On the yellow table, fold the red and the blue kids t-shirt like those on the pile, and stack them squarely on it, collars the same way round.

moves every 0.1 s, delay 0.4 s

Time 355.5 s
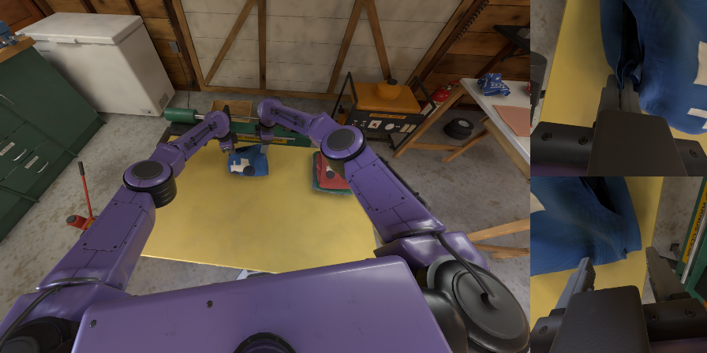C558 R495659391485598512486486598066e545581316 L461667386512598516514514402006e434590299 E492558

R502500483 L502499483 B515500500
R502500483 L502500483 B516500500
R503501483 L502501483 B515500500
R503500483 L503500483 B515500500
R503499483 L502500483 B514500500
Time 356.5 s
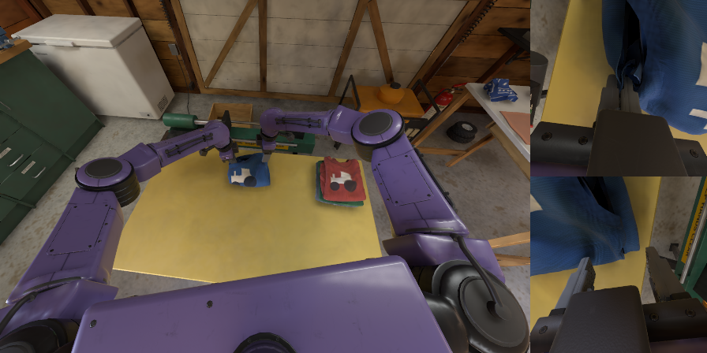C558 R497660378485598512486486598066e559571317 L463667373512598516514514402006e416585296 E492558

hold
hold
hold
hold
R499502503497500499503
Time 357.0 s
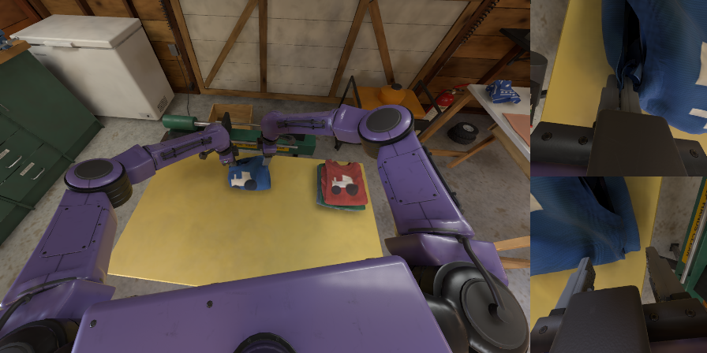C558 R498660374485598512486486598066e562569317 L463667369512598516514514402006e412584295 E492558

R499504505494500499505
R498506506492500499500
R498507505492500499500
R499507503492500499500
R499507502493501500500
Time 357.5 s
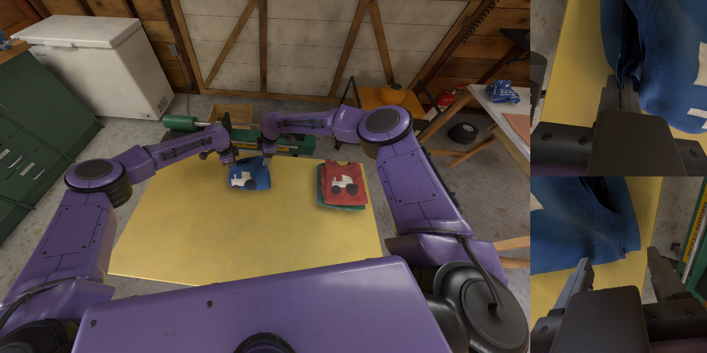C558 R498660375486599510486488598071e561569318 L463667369512598516514514402006e412584295 E492558

R500508501494501500500
R500509500495500500500
R500510500496500500500
R500510500496500501492
R500509502
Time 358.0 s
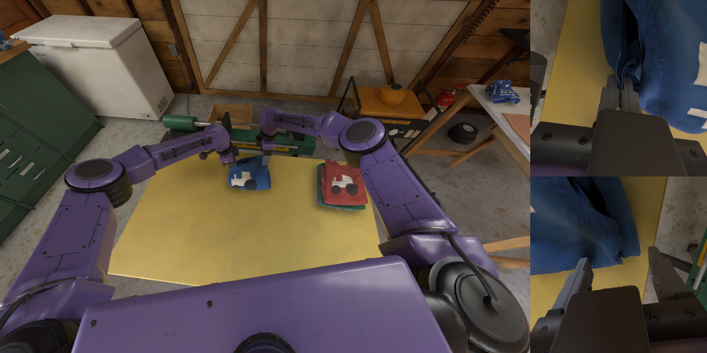C558 R497663377487599497487501599071e554577318 L463667369512598516514514402006e412584295 E492558

R500509503499500500493
R499508505
R499508505500500500490
R499507506500500500490
R499508505
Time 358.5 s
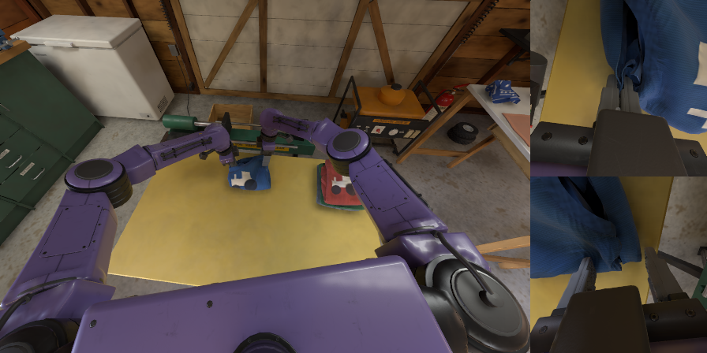C558 R497668377486599491487507599056e549583316 L463667369512598516514514402006e412584295 E492558

hold
R500503501
hold
R501503501500500500503
R500502501
